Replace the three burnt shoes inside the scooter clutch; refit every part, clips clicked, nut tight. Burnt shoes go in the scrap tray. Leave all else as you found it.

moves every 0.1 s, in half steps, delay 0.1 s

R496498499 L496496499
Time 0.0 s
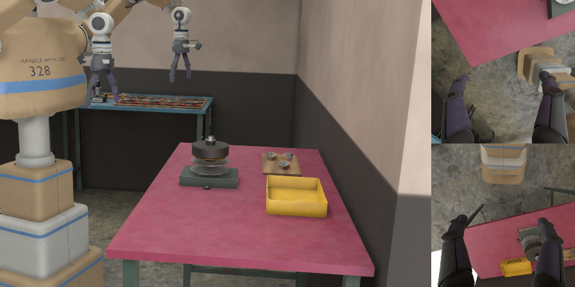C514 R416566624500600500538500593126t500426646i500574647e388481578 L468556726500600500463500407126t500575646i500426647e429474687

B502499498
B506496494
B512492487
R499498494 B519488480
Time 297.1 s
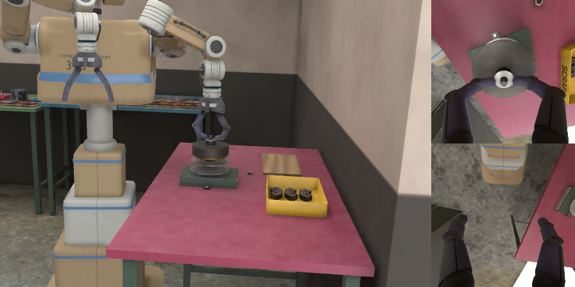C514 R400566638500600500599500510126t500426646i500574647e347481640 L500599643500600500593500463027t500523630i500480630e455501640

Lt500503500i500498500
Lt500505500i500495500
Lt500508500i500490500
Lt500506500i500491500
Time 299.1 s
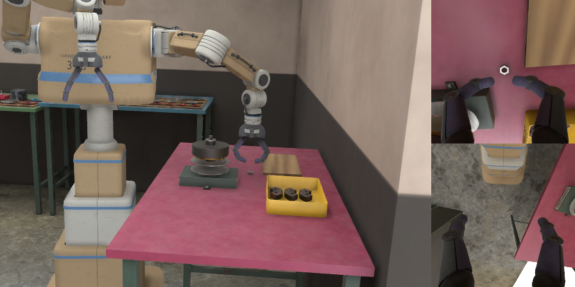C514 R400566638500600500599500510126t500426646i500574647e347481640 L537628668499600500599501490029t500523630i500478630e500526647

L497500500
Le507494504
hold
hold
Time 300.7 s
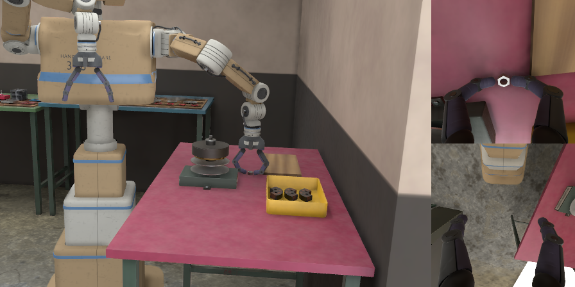C514 R400566638500600500599500510126t500426646i500574647e347482640 L537636668500600500599500484021t500519630i500482630e501530648

Li500505500
Lt500497500i500505500
Lt500501499i500501499
Lt500499498i500504497
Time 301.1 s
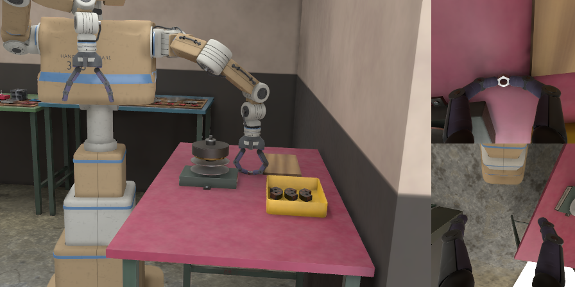C514 R400566638500600500599500510126t500426646i500574647e347482640 L537636668500600500599500484016t500518630i500485631e501530648

Lt500497497i500506496
hold
Lt500495499i500506498
hold
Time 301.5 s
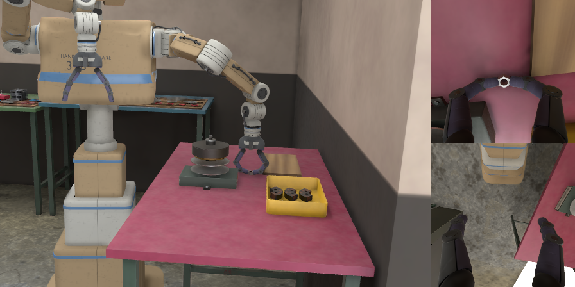C514 R400566638500600500599500510126t500426646i500574647e347482640 L537636668500600500599500484015t500517630i500486630e501530648

hold
L497468500t500496498i500507497
L494434498500494500500
L480398489500478500500
L465378479500458500500
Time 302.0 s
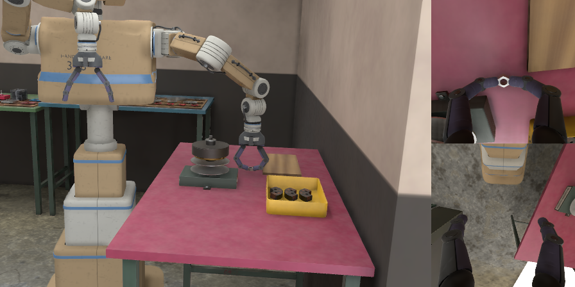C514 R400566637500600500599500510126t500426646i500574647e347482640 L535624667500600500600500491015t500517630i500486630e498521646

L447380467500434500500
L435392460500416500500
L430414456500408503500
L427428453500404503500
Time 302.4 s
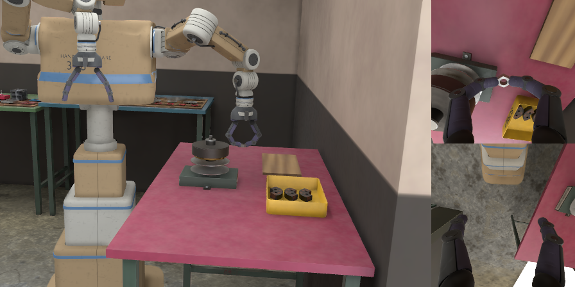C514 R400566637500600500599500510126t500426646i500574647e347482640 L524603659501600500590500544015t500517630i500486630e482500643

L426444452500402503500
L426454452500404500500
L427468453500406500500
L430478456500408503500
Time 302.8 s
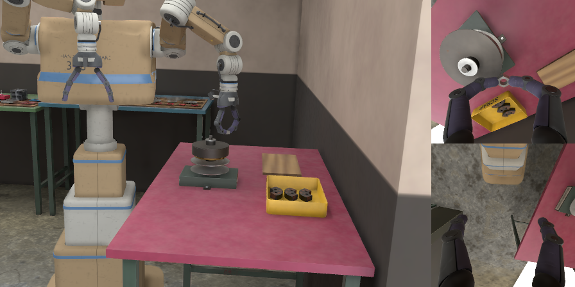C514 R400566638500600500599500510126t500426646i500574647e347482640 L510594650501600500548500588015t500517630i500486630e464490644

L445496466500428503500
L463508475499450502500e477500499
L480510489500474500500e493502499
hold
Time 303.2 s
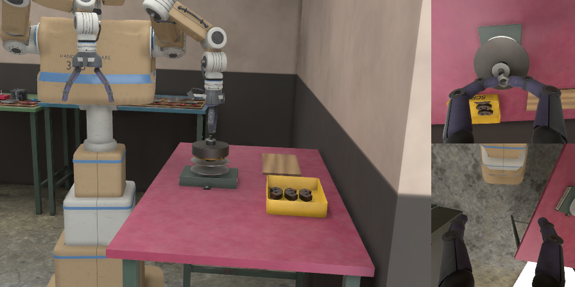C514 R400566637500600500599500510126t500426646i500574647e347481640 L501594643500600500504500600015t500517630i500486630e457489645

hold
hold
hold
L499498502
L499500502
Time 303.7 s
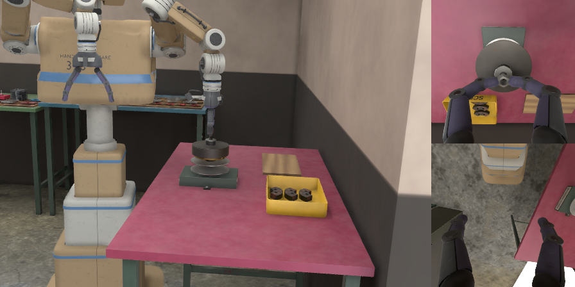C514 R400566638500600500599500510126t500426646i500574647e347482640 L500594642500600500502500600015t500517630i500486630e457489645

L499504502
L497508503
L497508503
L497508503
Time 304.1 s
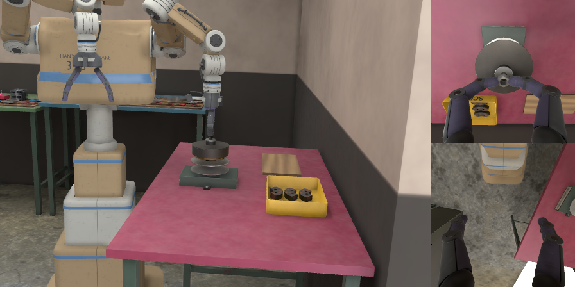C514 R400566638500600500599500510126t500426646i500574647e347482640 L500596643500600500502500600015t500517630i500486630e458491644

L499508502
L497508500
L496504502
L497496503
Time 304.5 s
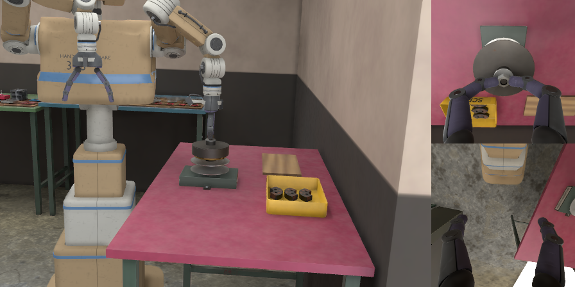C514 R400566638500600500599500510126t500426646i500574647e347482640 L500598642500600500502500600014t500517629i500486630e458492643

hold
hold
hold
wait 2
L496498502500508500500
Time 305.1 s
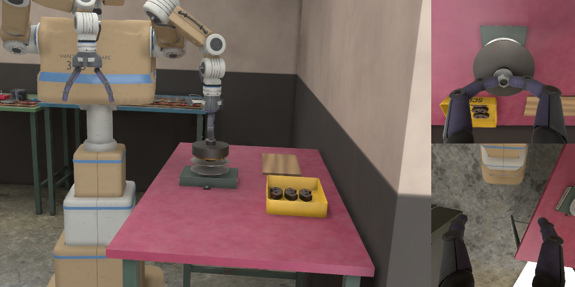C514 R400566638500600500599500510126t500426646i500574647e347482640 L500598643500600500502500600015t500517629i500486630e458492643

L497498500500544500500t500493497i500511495
L499498502500586500500t500489494i500517490
L497498503498608499500
L497498503498612499500t500488494i500517490
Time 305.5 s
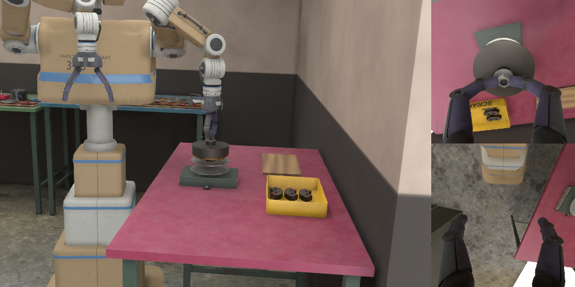C514 R400566638500600500599500510126t500426646i500574647e347482640 L500598643500600500541500591014t500516629i500486630e457494643

L497496503500614500500
L497496503500610500500t500489494e500508497
L497498503500610500500
L497498503500610500500
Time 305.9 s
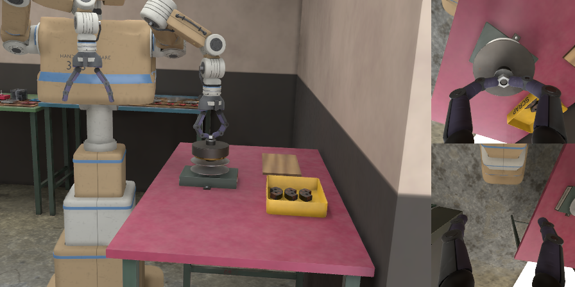C514 R400566638500600500599500510126t500426646i500574647e347481640 L500598643500600500594500533014t500516630i500486630e456496642

L497498503500614500500
L497498503500612500500
L497498503498610499500e497510497
L497498503498614499500
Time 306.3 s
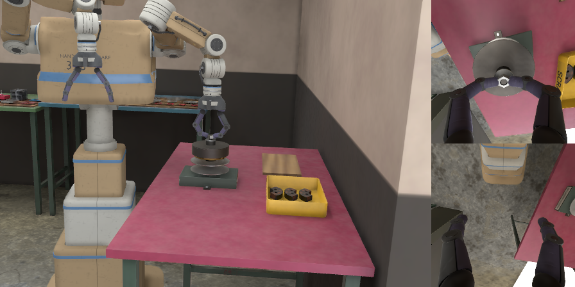C514 R400566638500600500599500510126t500426646i500574647e347482640 L500598643500600500589501455014t500516629i500486630e455498641

L497498503500612500500
L497498503501614498500
L497498503500612500500
L499498502500612500500e500508497
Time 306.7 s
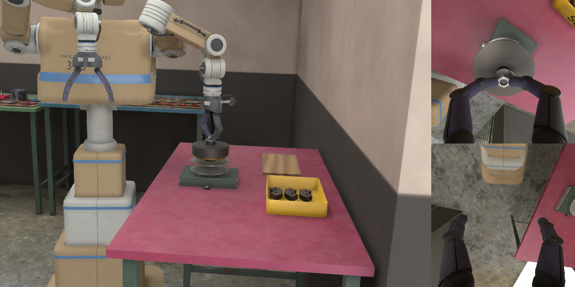C514 R400566637500600500599500510126t500426646i500574647e347482640 L501598643500600500529500404014t500516629i500486630e454501640

L499498502498612499500
L499498502498614499500
L499498502500612500500
L499498502500612500500e506504499
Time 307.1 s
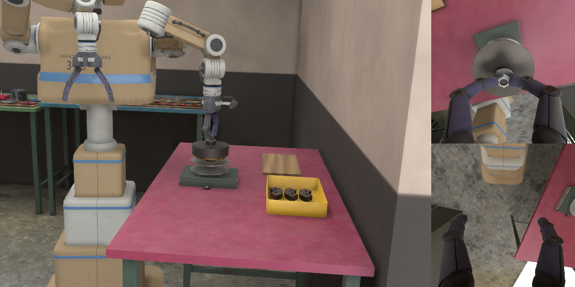C514 R400566638500600500599500510126t500426646i500574647e347482640 L501598643500600500442500418014t500516629i500486630e453503640

L499498502500610500500e510490503
L499498502500614500500
L499498502500612500500
L499498502500612500500e501506498
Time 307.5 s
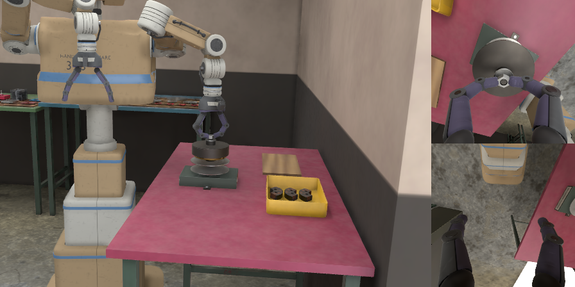C514 R400566638500600500599500510126t500426646i500574647e347482640 L501598643500600500403500475014t500516629i500486630e453503640

L499498502499610502500
L499498502499612502500e507492501
L499498502500610500500
L499498502500604500500t500492496i500514493e498502499
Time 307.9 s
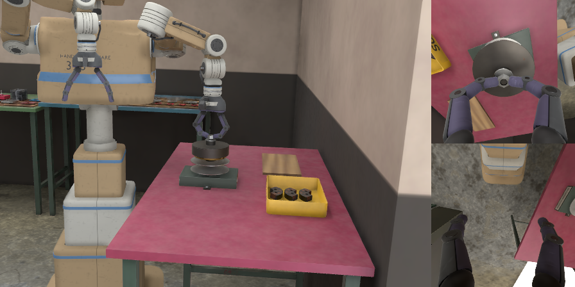C514 R400566638500600500599500510126t500426646i500574647e347482640 L501598643500600500415500552014t500516629i500486630e454502640

L499498502500568500500t500497499i500505498
Lt500501500i500499500
Lt500503500i500497500
L499498502500500500500t500505500i500495500
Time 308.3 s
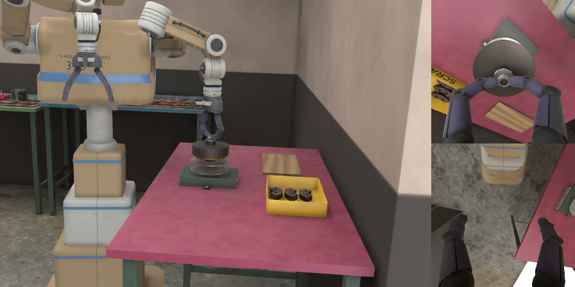C514 R400566638500600500599500510126t500426646i500574647e347482640 L501598643500600500442500581016t500518630i500485630e454502640

Lt500507500i500492500
Lt500504500i500494500
Lt500501500
hold
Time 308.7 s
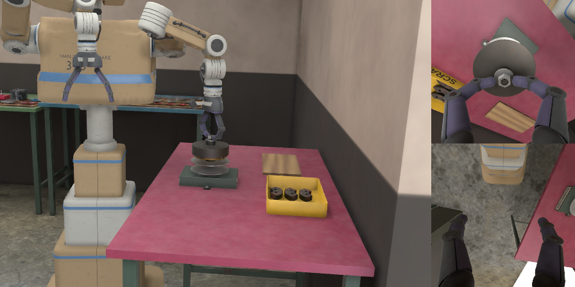C514 R400566638500600500599500510126t500426646i500574647e347482640 L501598642500600500442500582030t500524630i500478630e454503640

hold
L497496503500492500500
L497496503500454500500
L497496503500410500500
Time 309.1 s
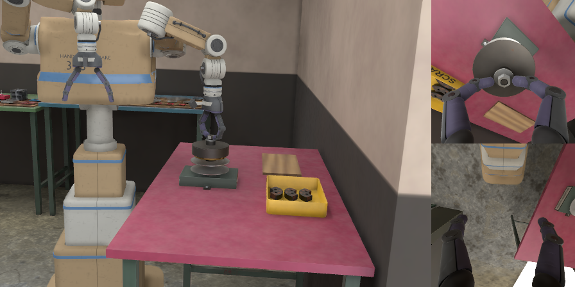C514 R400566637500600500599500510126t500426646i500574647e347482640 L501598643500600500425500567029t500523630i500478630e454502640

L497496503500388500500e503486503
L499494504500386500500
L499494504500386500500
L500496503501382498500
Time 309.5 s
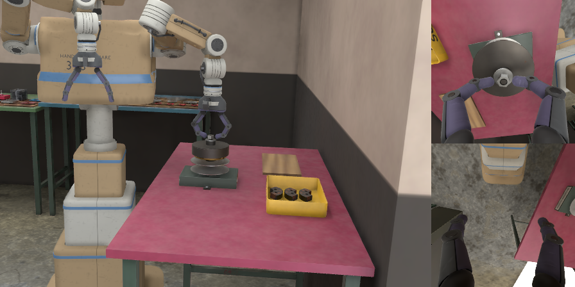C514 R400566638500600500599500510126t500426646i500574647e347482640 L501598643499600500400499500029t500523630i500478630e455500640

L497496503501384498500e502486504
L496496502500386500500t500494500i500505500
L497494503498382499500
L497496503500390500500t500495500
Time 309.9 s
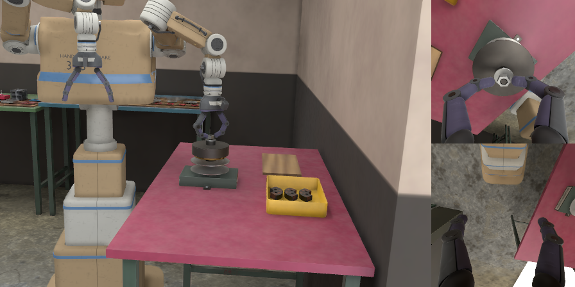C514 R400566638500600500599500510126t500426646i500574647e347482640 L501598643500600500440500420021t500519630i500481630e456497641

L497496503500432500500t500502500i500505500
L497496503500472500500
Li500505500
Li500505500
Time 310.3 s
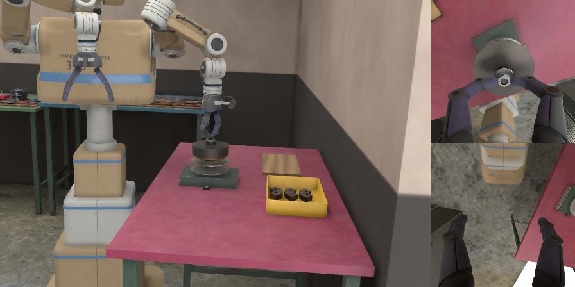C514 R400566638500600500599500510126t500426646i500574647e347482640 L501597643500600500459500409018t500521630i500486631e456497642

Lt500499500i500501500
Lt500496499i500504498
Lt500492496i500509494
L497498500500504500500t500489494i500515490
L497498500500538500500i500516490
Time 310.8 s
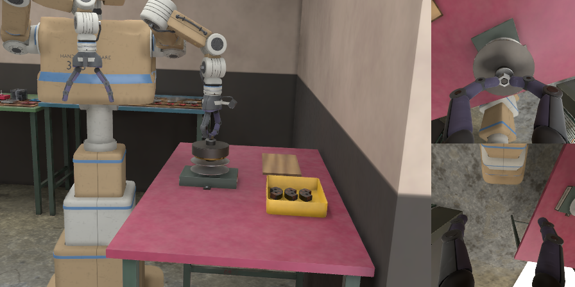C514 R400566638500600500599500510126t500426646i500574647e347482640 L501598643500600500458500409014t500517629i500487630e456497641

L499496502498582499500t500490495i500518490e498504499
L499496502498610499500
L497496500500614500500
L497498500500614500500
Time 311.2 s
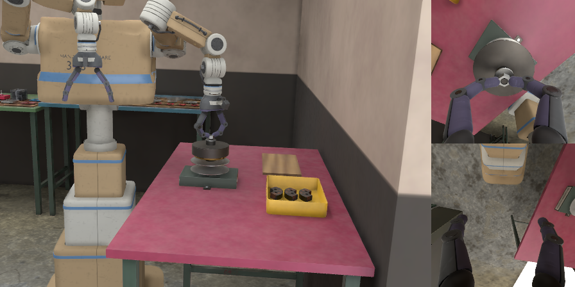C514 R400566638500600500599500510126t500426646i500574647e347482640 L501598643500600500406500467014t500517629i500487630e455498641

L497498500500614500500e495508496
L497498500500616500500
L497498500500618500500
L496498502500616500500
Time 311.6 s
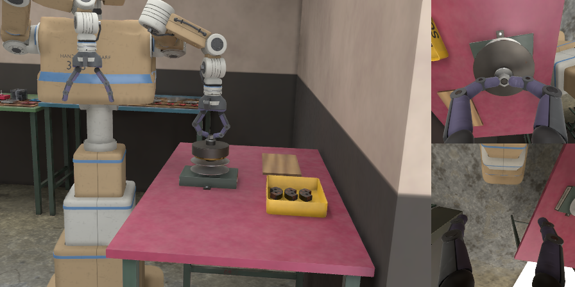C514 R400566638500600500599500510126t500426646i500574647e347482640 L501598643500600500407500538014t500517629i500487630e454501640

L496498502500614500500t500491496i500515491e497510497
L496498502500578500500t500496499i500507497
L497498503500536500500t500501500i500499500
Lt500503500i500497500
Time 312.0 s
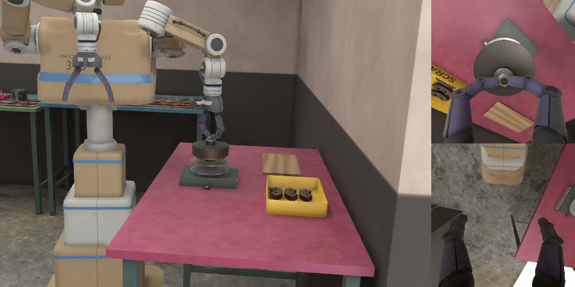C514 R400566638500600500599500510126t500426646i500574647e347482640 L501598642500600500442500582016t500518629i500486631e454502640

Lt500505500i500496500
Lt500507500i500492500
L499496502t500503500
hold
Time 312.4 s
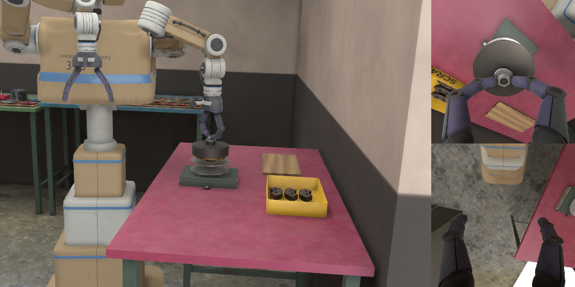C514 R400566638500600500599500510126t500426646i500574647e347482640 L501598643500600500442500582028t500524629i500479631e454502640

Lt500499501
hold
L497496503500496500500
L497496503500462500500
L497496503498418499500i500501500
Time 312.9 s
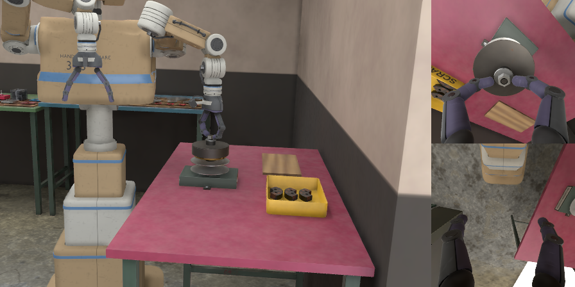C514 R400566638500600500599500510126t500426646i500574647e347482640 L501598643500600500429500570029t500523630i500477631e454502640

L499498504498392499500
L499498504500384500500e506488502
L499496502500384500500
L499496502500384500500
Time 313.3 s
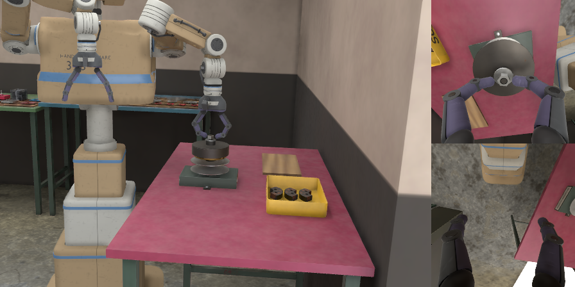C514 R400566638500600500599500510126t500426646i500574647e347482640 L501598643500600500400500506029t500523630i500478631e455500641

L497496503500382500500
L496496505500384500500e505488504
L496496505500384500500
L497496503500382500500
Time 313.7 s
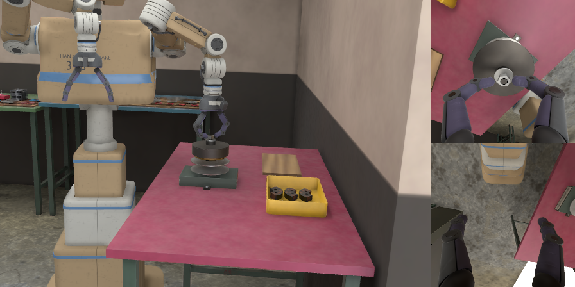C514 R400566638500600500599500510126t500426646i500574647e347482640 L501598643500600500438500422029t500523630i500478631e456497641

L497498503500386500500e503488503
L496498502500384500500
L496496502500384500500
L496496502500382500500e505490504
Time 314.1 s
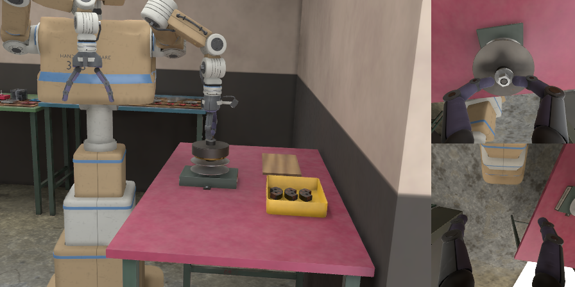C514 R400566638500600500599500510126t500426646i500574647e347482640 L500598643500600500517500401029t500523630i500478631e457495642

L496496502501384498500
L497496500500386500500
L497498500500386500500e509488505
L499498502500386500500t500496500i500504500
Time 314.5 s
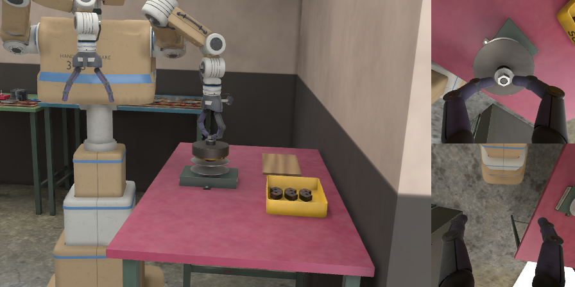C514 R400566638500600500599500510126t500426646i500574647e347482640 L500598643500600500584500446028t500523630i500478631e458493643

L497496500500382500500t500495500i500505500
L496496502500388500500i500505500
L496496502500420500500t500497500i500505500
L499496502500466500500t500502500i500505500
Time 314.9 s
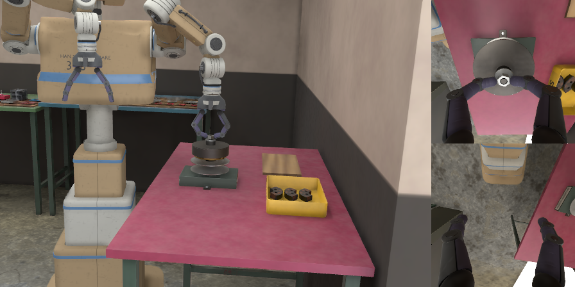C514 R400566638500600500599500510126t500426646i500574647e347482640 L500598643500600500600500506019t500518631i500484631e459491644

Li500505500
L497498503t500499499i500502499
Lt500494497i500508495
L499498502500514500500t500489495i500514491
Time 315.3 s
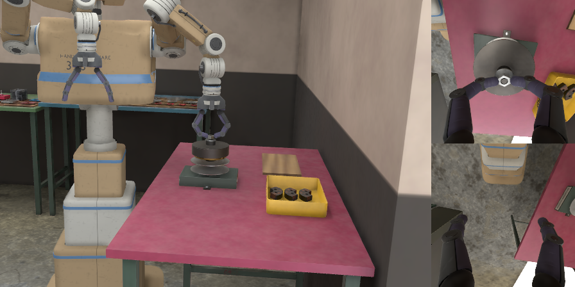C514 R400566637500600500599500510126t500426646i500574647e347482640 L500598643500600500600500509015t500518629i500486630e459491644

L499496502500556500500t500489494i500517490e501502498
L497496503500596500500
L497496503500614500500t500489494i500518490
L500496503500614500500
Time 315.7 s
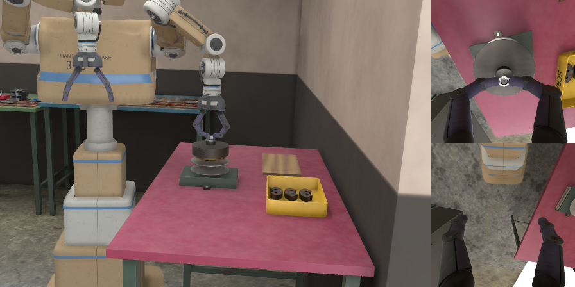C514 R400566638500600500599500510126t500426646i500574647e347481640 L500598643500600500584500445014t500517629i500487630e458492643

L500496503500614500500e495510496
L500496503498614499500
L499496502498618499500
L499498502500616500500
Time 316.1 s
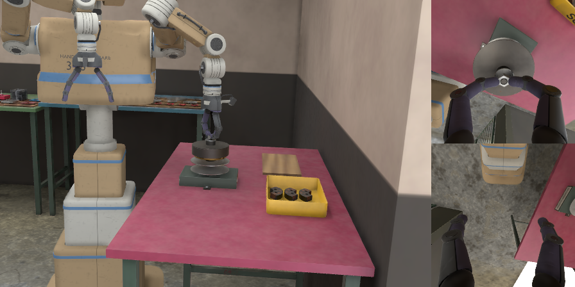C514 R400566638500600500599500510126t500426646i500574647e347482640 L501598643500600500526500403014t500517630i500487630e457495642

L499498502500616500500e498510496
L499496502500614500500
L499496502498616499500
L499498502500616500500
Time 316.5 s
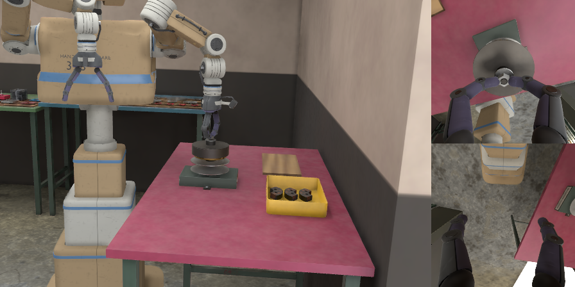C514 R400566637500600500599500510126t500426646i500574647e347482640 L501598643500600500447500415014t500517629i500487630e456497641

L499498502500616500500e501510496
L499498502500614500500
L499498502499618502500
L499496502500616500500
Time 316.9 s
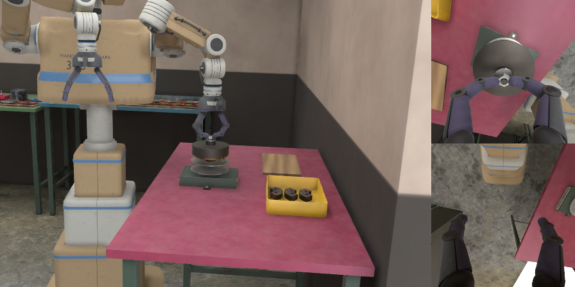C514 R400566638500600500599500510126t500426646i500574647e347481640 L501598643500600500401500483014t500517629i500487630e455499641

L497496500500616500500
L497498500500618500500e497510497
L497498500500616500500
L497496500500602500500t500493496i500512493
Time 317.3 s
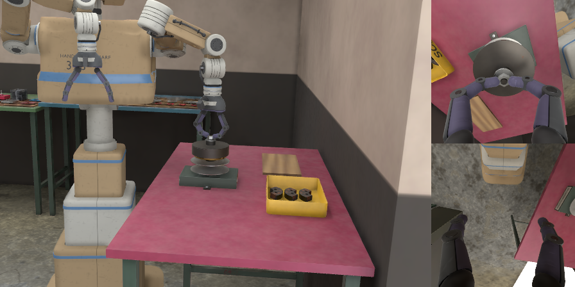C514 R400566638500600500599500510126t500426646i500574647e347482640 L501598643500600500421500562014t500517630i500487630e454501640

L497496503500560500500t500498499i500503499
Lt500502500i500499500
L497498503500502500500t500504500i500497500
Lt500506500i500493500
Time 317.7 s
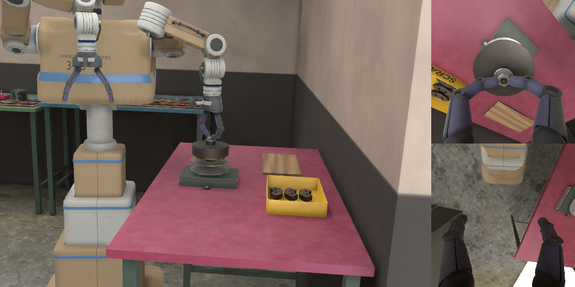C514 R400566637500600500599500510126t500426646i500574647e347482640 L501598643500600500440500580018t500519630i500485631e453503640

Lt500506500i500491500
L499496502t500502500i500494500
hold
hold
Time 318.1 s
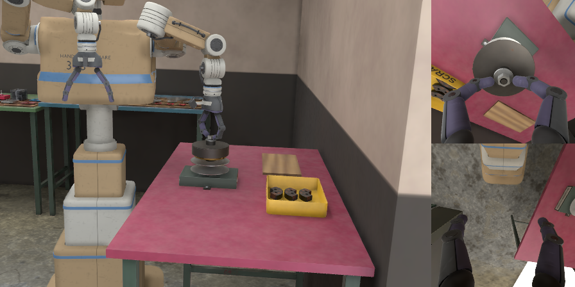C514 R400566638500600500599500510126t500426646i500574647e347482640 L501598642500600500440500580030t500523630i500477631e453503640

hold
L497496503500486500500
L497496503500446500500i500501500
L497496503500406500500e507488504
L497498503500388500500
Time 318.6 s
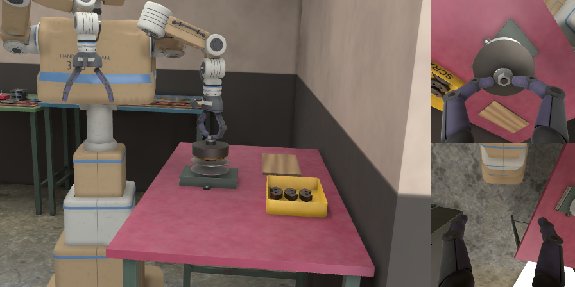C514 R400566638500600500599500510126t500426646i500574647e347482640 L501598643500600500422500563029t500523630i500478631e454501640

L499496504500384500500
L497496503500384500500
L497496503498382499500e505486504
L497496503498384499500
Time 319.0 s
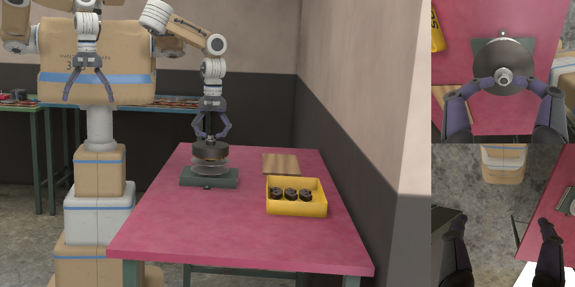C514 R400566637500600500599500510126t500426646i500574647e347482640 L501598643500600500403500475029t500523630i500478631e455499641

L497496503500382500500
L497496503500384500500
L497498503500384500500e507490504
L497498503500384500500
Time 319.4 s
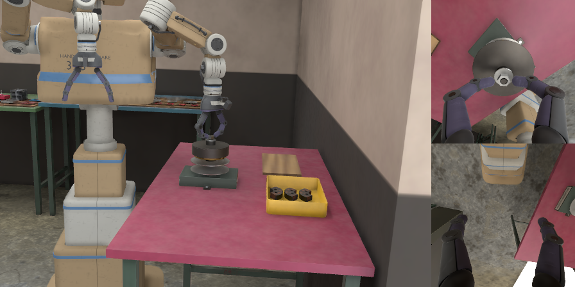C514 R400566637500600500599500510126t500426646i500574647e347482640 L501598643500600500454500411029t500523630i500478631e456497641

L496496502500384500500
L496496502500384500500e502488504
L496496502500384500500
L496496502500382500500
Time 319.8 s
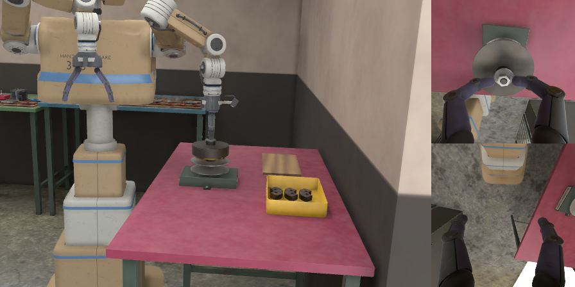C514 R400566638500600500599500510126t500426646i500574647e347482640 L501598643500600500525500403029t500523630i500478631e457494642

L496496502500382500500e509490505
L499496502500384500500
L497496500500386500500t500495500i500505500
L497496500500384500500
